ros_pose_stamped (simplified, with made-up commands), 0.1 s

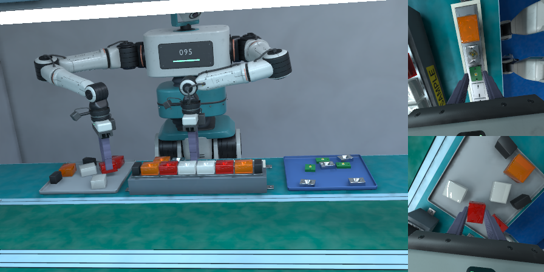R 384 -285 49, 0 0 -100, -90 -43 0, 45. L 350 22 46, 1 0 -100, -100 5 -1, 41. Base. Camera 1877 176 659, -94 -7 -33, -5 100 -7
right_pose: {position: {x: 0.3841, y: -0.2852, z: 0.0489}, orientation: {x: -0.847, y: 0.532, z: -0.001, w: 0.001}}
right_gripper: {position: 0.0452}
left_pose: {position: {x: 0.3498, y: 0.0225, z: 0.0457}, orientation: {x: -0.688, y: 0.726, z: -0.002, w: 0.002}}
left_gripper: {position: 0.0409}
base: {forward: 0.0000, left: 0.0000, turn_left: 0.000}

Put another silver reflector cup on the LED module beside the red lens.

right_pose: {position: {x: 0.3731, y: -0.2616, z: 0.0699}, orientation: {x: -0.830, y: 0.558, z: -0.001, w: 0.001}}
right_gripper: {position: 0.0353}
left_pose: {position: {x: 0.3556, y: 0.0505, z: 0.0597}, orientation: {x: -0.688, y: 0.726, z: -0.002, w: 0.002}}
base: {forward: -0.0002, left: 0.0000, turn_left: 0.000}
